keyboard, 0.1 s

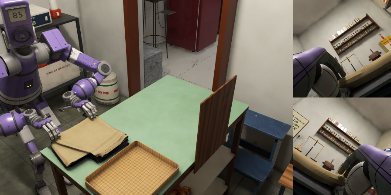R -460 910 1064, 60 56 -57, 41 -83 -39, 28, tips 15 27 123, 21 70 125, 4 70 125, -12 66 121. L -314 909 1216, 61 56 -57, -40 83 39, 26, tips 15 -29 123, 21 -70 125, 4 -69 125, -12 -68 121. Base. Camera 1766, -1 54 84, 100 2 0

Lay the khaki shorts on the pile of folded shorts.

R> a4 w3 z3 middle 0 -1 0 L> a3 w3 z6
